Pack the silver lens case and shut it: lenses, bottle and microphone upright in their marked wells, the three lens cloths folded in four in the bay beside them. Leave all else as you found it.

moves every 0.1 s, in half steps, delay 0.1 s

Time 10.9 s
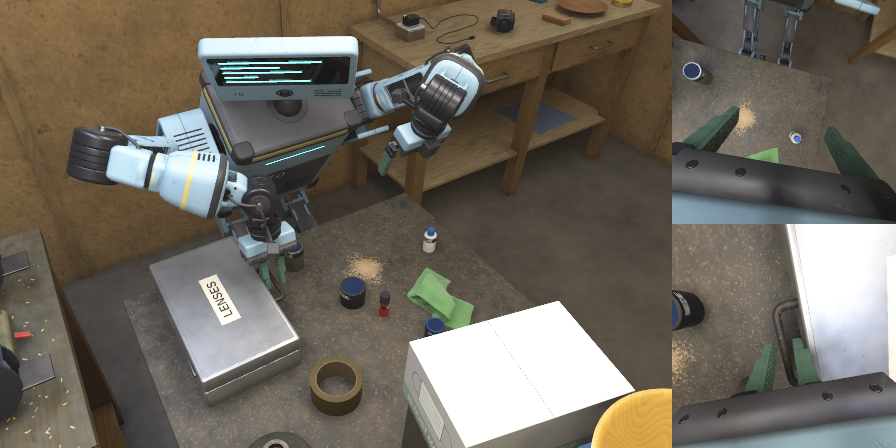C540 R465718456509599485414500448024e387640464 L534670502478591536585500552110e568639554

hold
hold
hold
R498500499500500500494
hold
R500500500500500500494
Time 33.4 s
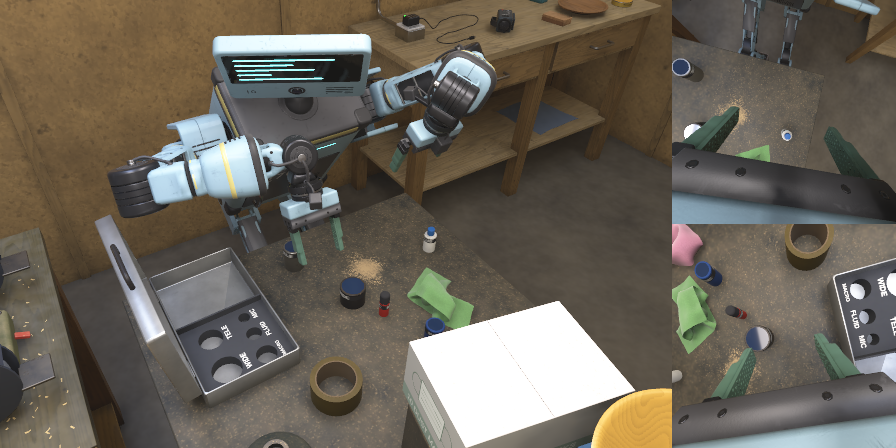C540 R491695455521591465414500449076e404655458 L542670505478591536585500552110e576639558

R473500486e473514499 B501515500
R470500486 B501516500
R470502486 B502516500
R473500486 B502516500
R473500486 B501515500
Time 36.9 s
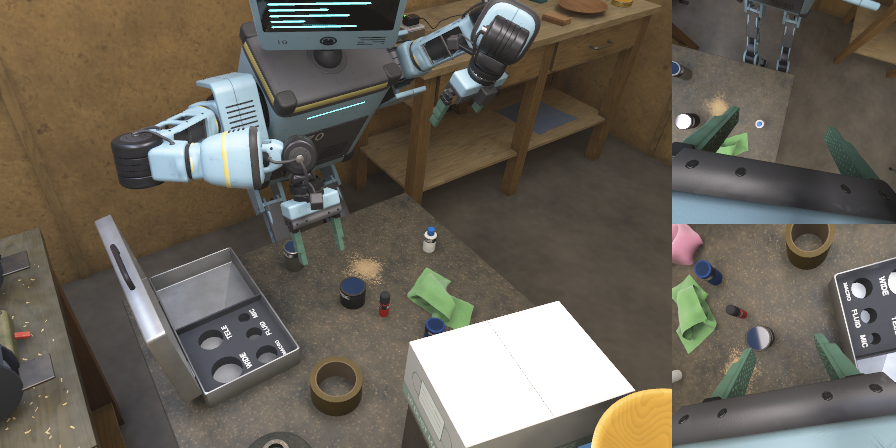C540 R492695455521592465414500449076e403647471 L562647516478591536585500552110e590615570

L501492498
hold
L500498500
hold
hold
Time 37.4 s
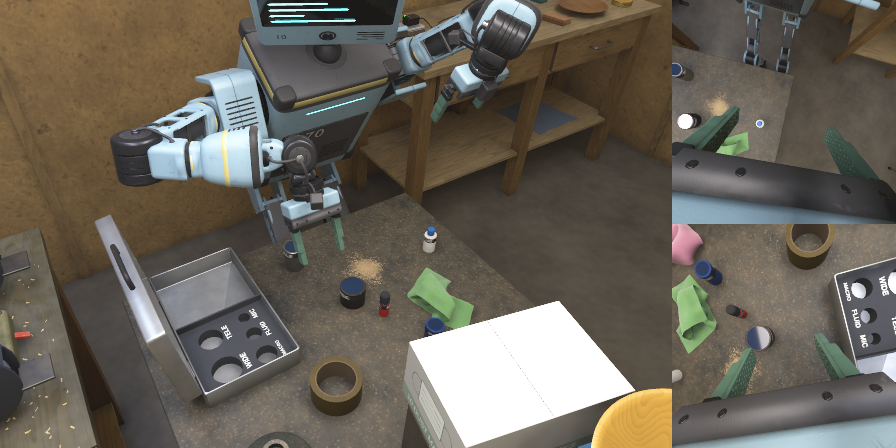C540 R492695455521592465414500449076e403646471 L562645516478591536585500552110e590613570

R500498500 L500500500
R506506502
R519520502
R533536504502500501500
R546550507503500503500
R555560509
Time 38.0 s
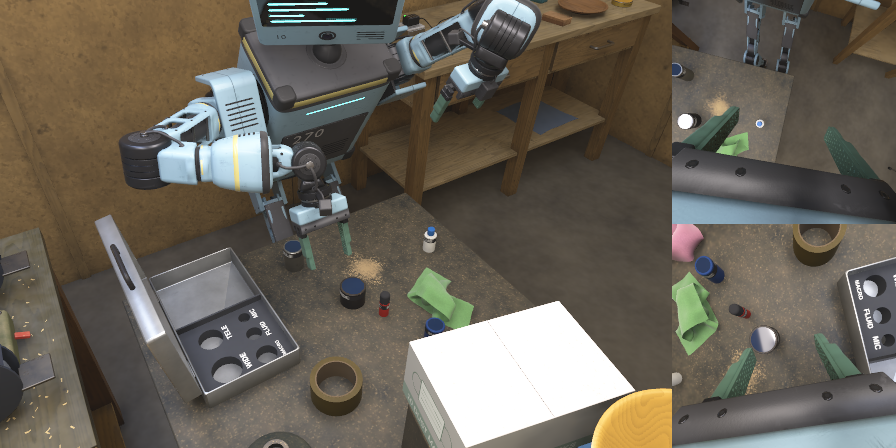C540 R497701456520592466414500449076e407646470 L562645516478591536585500552110e590613570

R558562508502498501500
R546558507502498501500e553528486
R525550505
R507544501
R500542500
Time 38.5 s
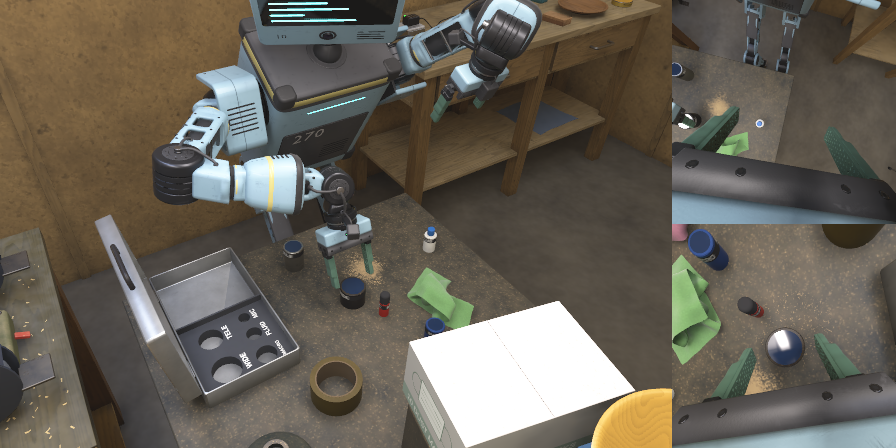C540 R508716457519593468414500448076e421652466 L562646516478591536585500552110e590612570

R500538500
R500528500
R500516500
hold
hold
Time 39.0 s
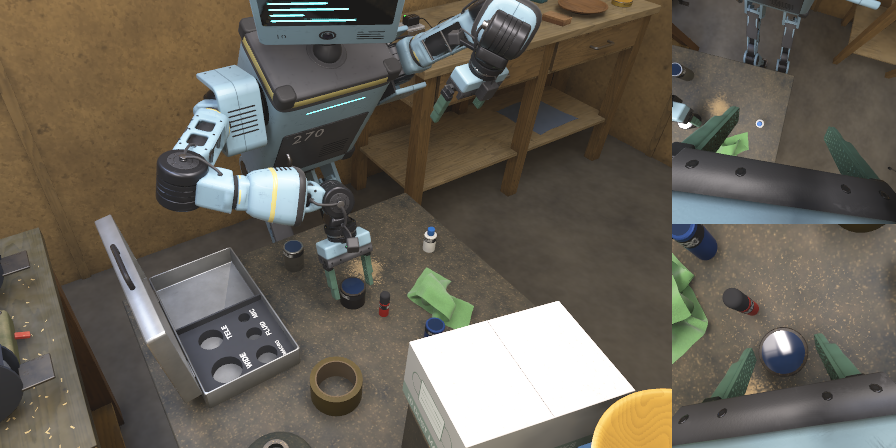C540 R508724457519593468414500448076e423656466 L562646516478591536585500552110e590612570

R500500500
hold
R498500499500500500495
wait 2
R502500501500500500495
hold
R500500500500500500495
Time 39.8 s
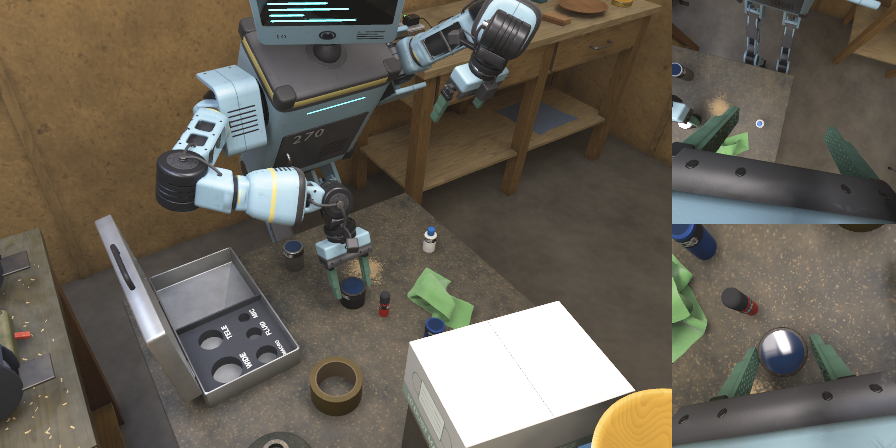C540 R508724457519593468414500448066e423656466 L562645516478591536585500552110e590612570

hold
R500500500500500500495
hold
R500500500500500500495
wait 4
R500488500
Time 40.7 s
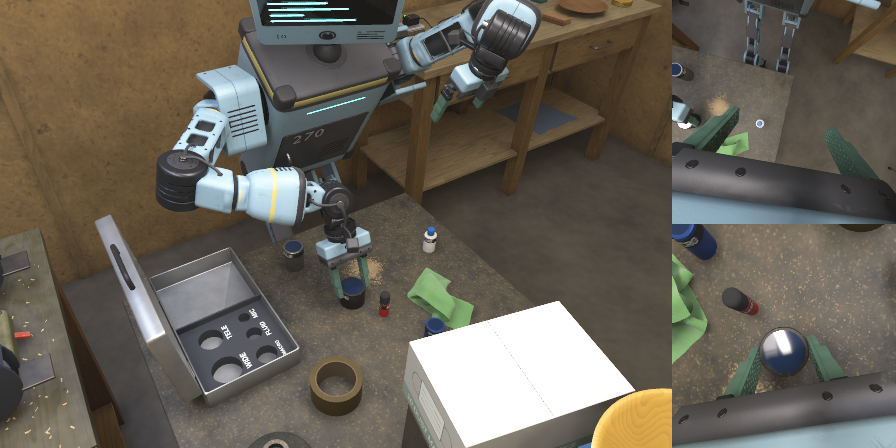C540 R508724457519593468414500448057e423656466 L562645516478591536585500552110e590612570

R500472500
R500456500e493486502
R497450497502502501500
R483452486502504501500
R466458472500506500500
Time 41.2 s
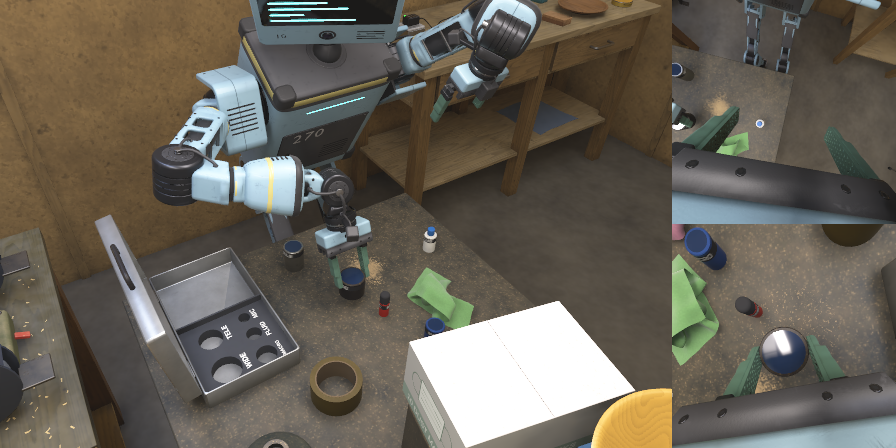C540 R507715457519593468414500449057e421653466 L562645516478591536585500552110e590612570

R449464461500508500500
R440468454500510500500e441498512
R437470451500510500500
R435474450500510500500
R435484447499514502500
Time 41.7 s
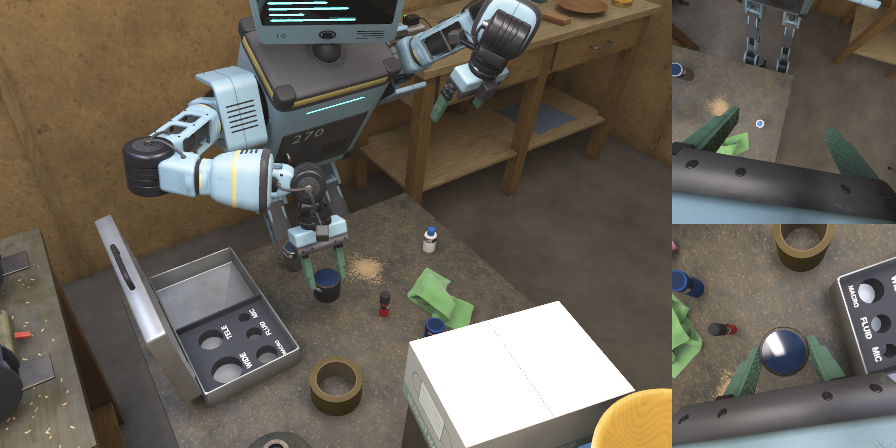C540 R492706445516593467410500456057e408650469 L562645516478591536585500552110e590612570

R435494444499518502500
R433498443500518500500e460512514
R432498444500518500500
R432500444500520500500
R435498444497518500500
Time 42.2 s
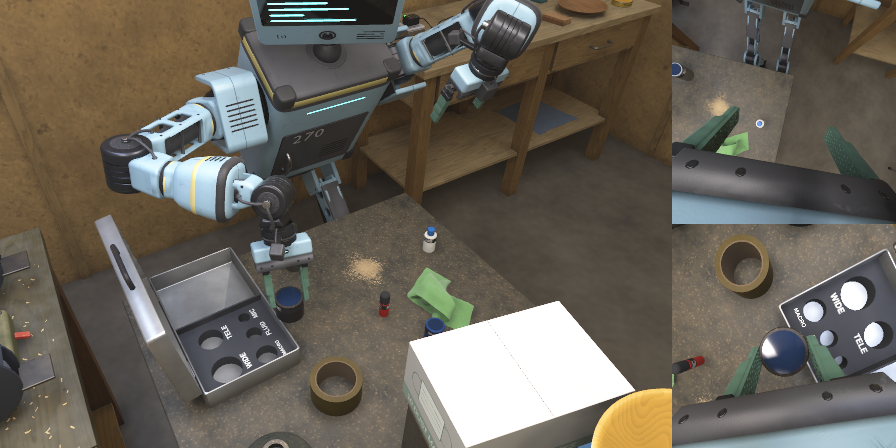C540 R474704430510593465404500471057e396651473 L562646515478591536585500552110e590612570

R433498446499518502500
R433498446500518500500
R435500447500518500500e480512509
R440504451500514500500
R449510458
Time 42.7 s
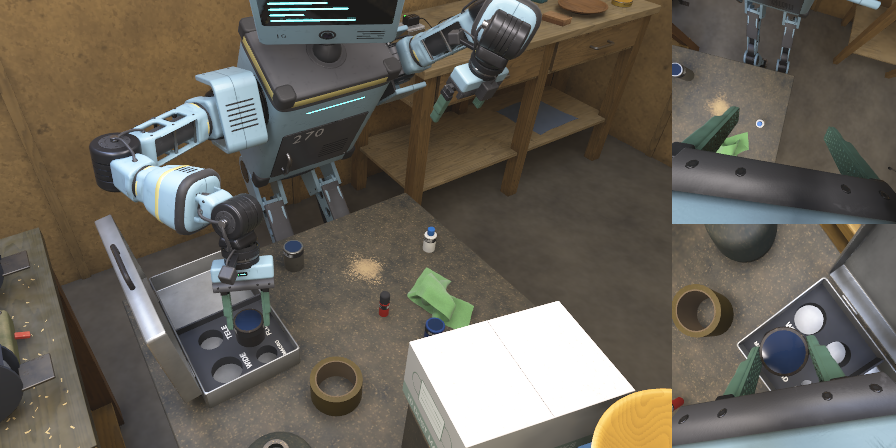C540 R456705415504593464401500488057e389652477 L562645516478591536585500552110e590612570

R459514464499502502500
R463516470
R467518473
R480524484
R494528495
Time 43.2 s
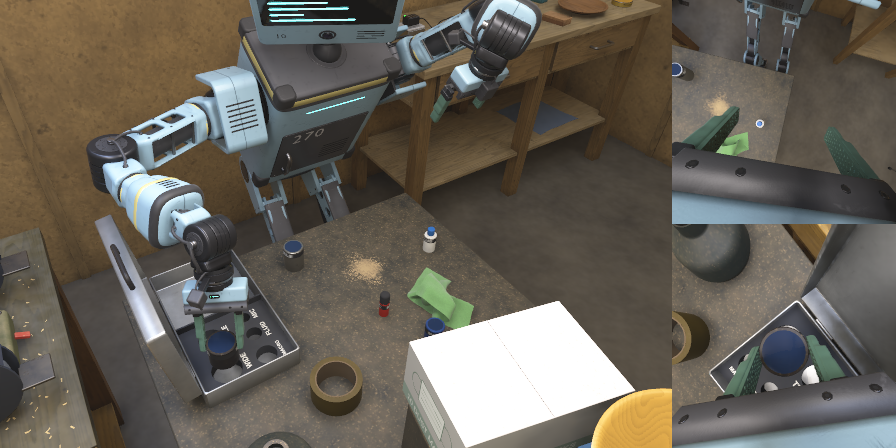C540 R445709406503593463401499490057e386654478 L562645516478591536585500552110e590612570

R500522500
R502514501
R502506501
hold
hold
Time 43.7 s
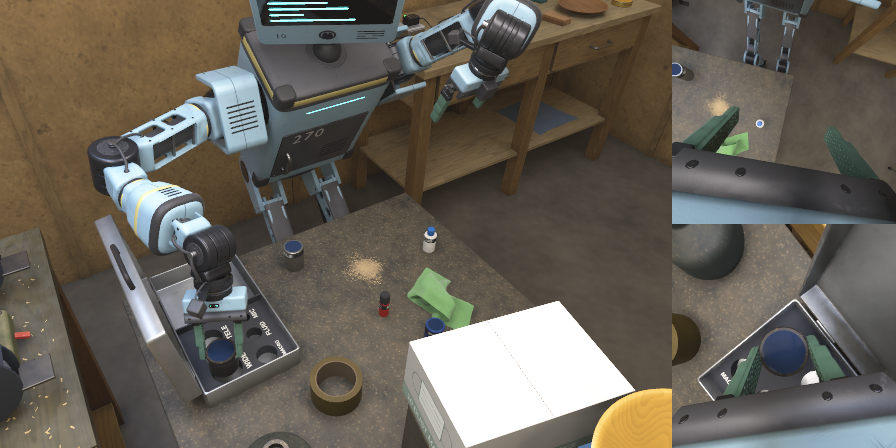C540 R445714405503593463401499490057e386656478 L562645516478591536585500552110e590612570

R502500501
R504502501
R504504501
R503504500
R503504500
R503504500
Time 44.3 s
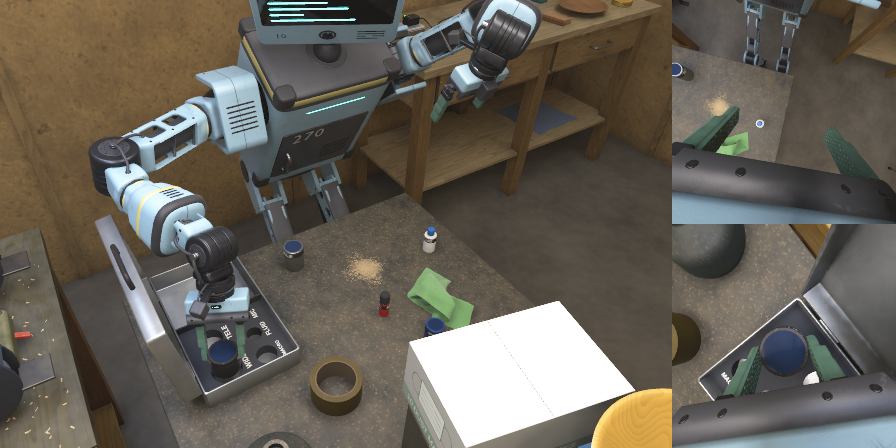C540 R446715405503593463401499490057e387656477 L562645516478591536585500552110e590612570

R500506500
R499508502
R499508502
R500508500
R500508500
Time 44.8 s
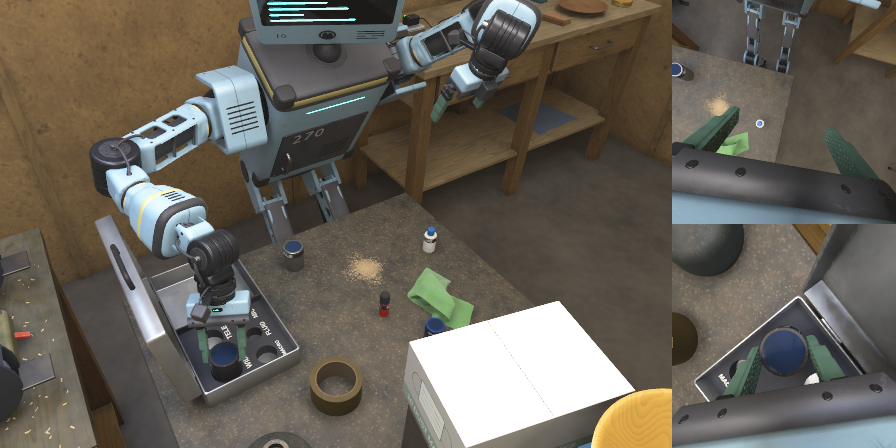C540 R446717405503593463401499490057e387656477 L562645516478591536585500552110e590612570

R500510500
R500510500
R500510500
R500508500
R500508500
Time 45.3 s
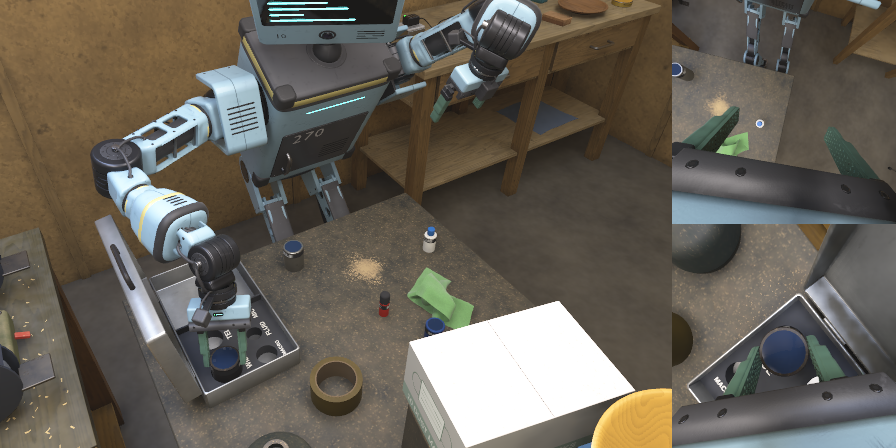C540 R446720405503593463401499490057e388657477 L562645516478591536585500552110e590612570

R500508500
R500510500
R500508500
R499506502
R499504502
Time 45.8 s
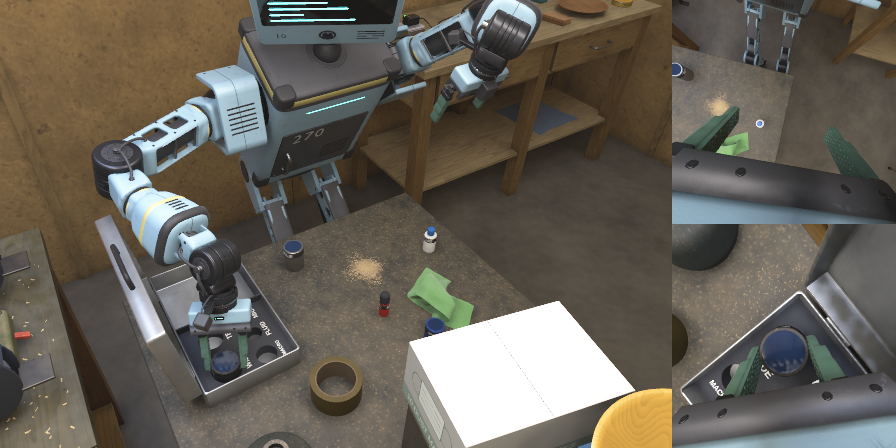C540 R446722405503593463401499490057e388658477 L562645516478591536585500552110e590612570

R500504500
hold
R500504500
hold
R500500500
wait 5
R500500500500500500510
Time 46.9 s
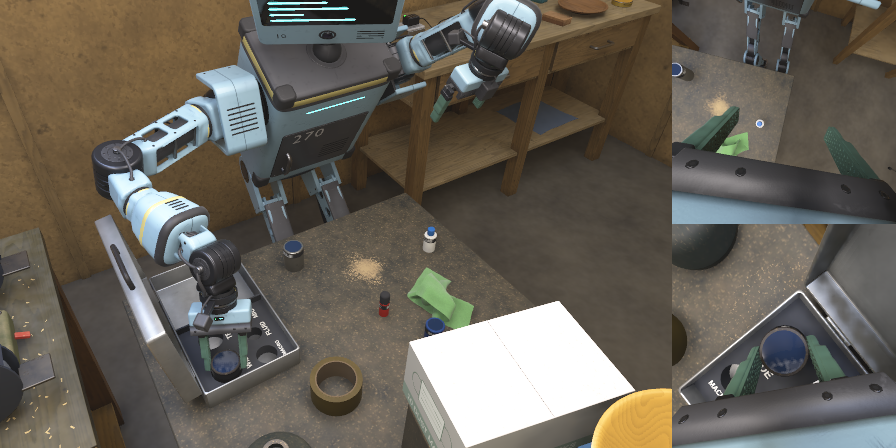C540 R446723405503593463401499490057e388658477 L562645516478591536585500552110e590612570

R500500500500500500508
hold
hold
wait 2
R500498500 L500498500
R501486498e504466501 L499486502e499486502
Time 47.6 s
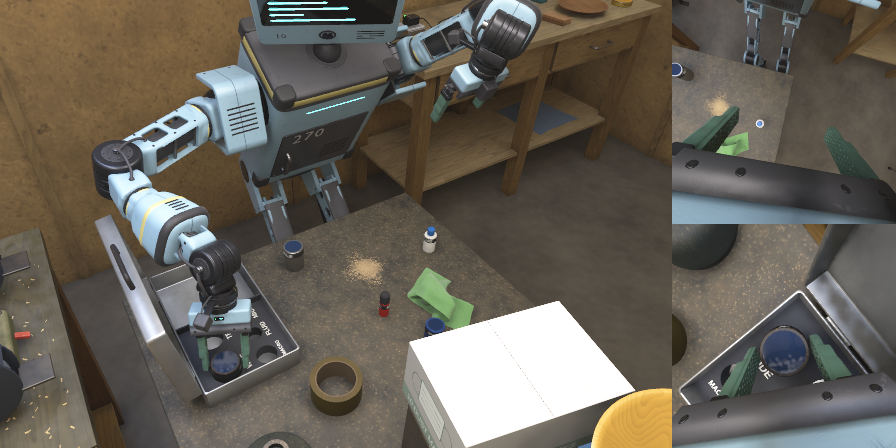C540 R446723405503593463401499490065e388658477 L562645516478591536585500552110e590612570

R503468500498500499500e510430500 L499468502498500499500e493468505
R503450500e513414503 L499452502e488456506
R499444502e512418504 L500446503e486454504
R500446497e512424504 L499450502e487452503
R500454500500500500500e513428503 L500456500e489452504
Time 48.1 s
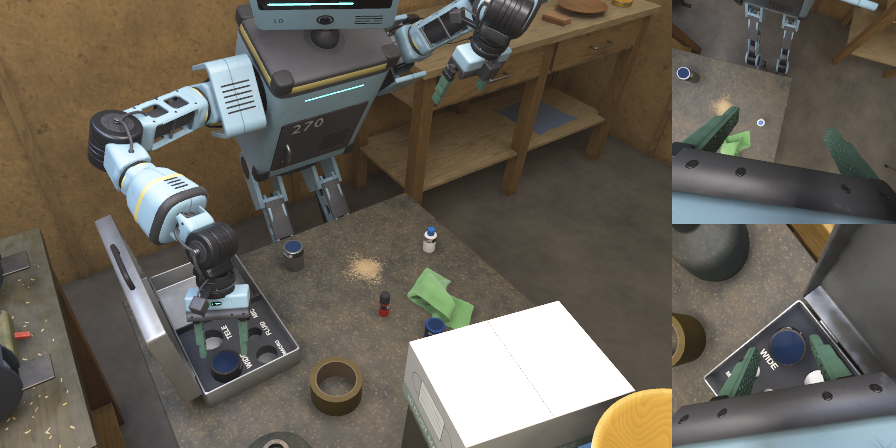C540 R446711405504592462401500490065e390641477 L562634516478591535585500552110e587604571

R502458501e515428504 L501458498e489452504
R500464500e519432502 L501462498e487454503
R499480502e523442501 L501478498e490460502
R497498503503500500500e520464498 L503496497502500501500e497480497
R499506502 L503504497
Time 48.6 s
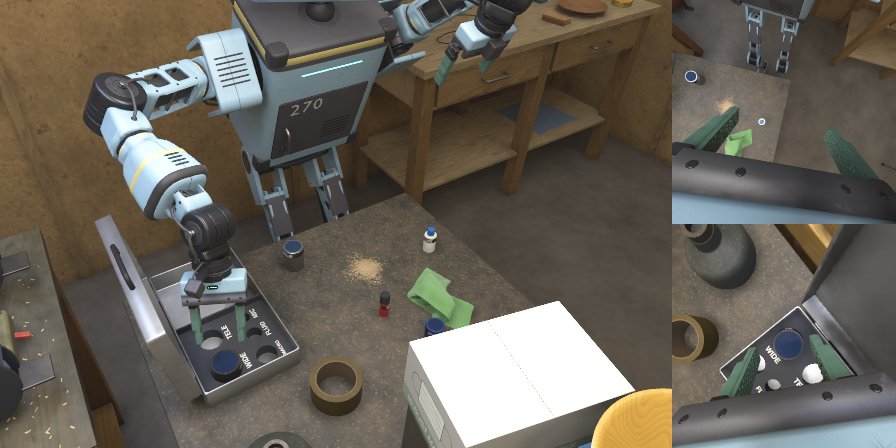C540 R446702405504592462401500490065e395623478 L562625516478591536585500552110e584591572

R500506500502500501500
hold
R500494500 L499496502
R500496503500500500503
R506498518500498500500
